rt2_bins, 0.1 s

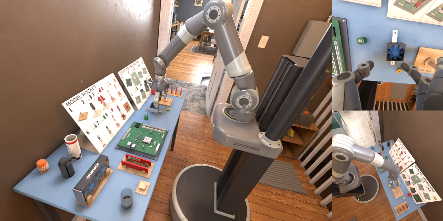R 529 -161 103, 0 -3 -100, 9 -100 3, 73, tips 0 -50 176, 30 125 157, 0 47 178, -30 125 157. Base. Camera 283 764 672, 16 -82 -55, -96 -26 11

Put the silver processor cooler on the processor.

0 133 124 128 128 128 128 134 128 128 128 128 128 128 128 128 128 128 128 128 128 128 128
